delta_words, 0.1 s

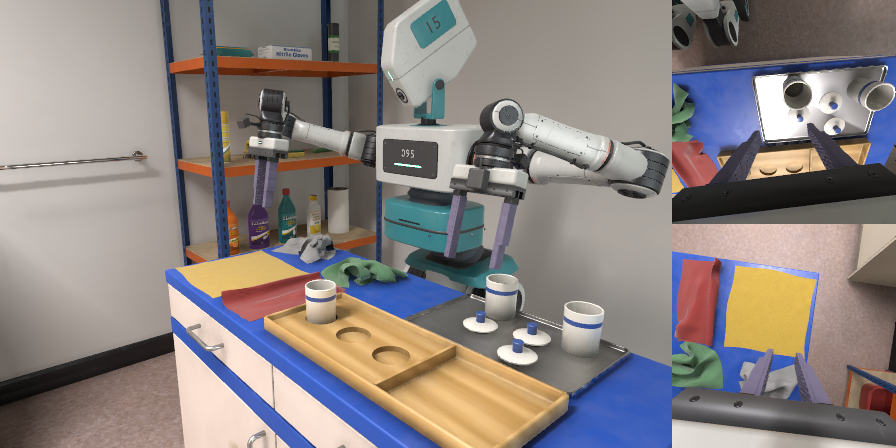R -196 248 1263, -13 99 -11, -60 0 80, 40. L 249 278 863, -20 97 -17, 67 0 -75, 85. Base. Camera 404, 0 24 97, 100 1 0

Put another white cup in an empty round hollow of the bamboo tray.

R right 0 tipaway 0 L right 35 down 5 away 3 tipaway 0 B500500500
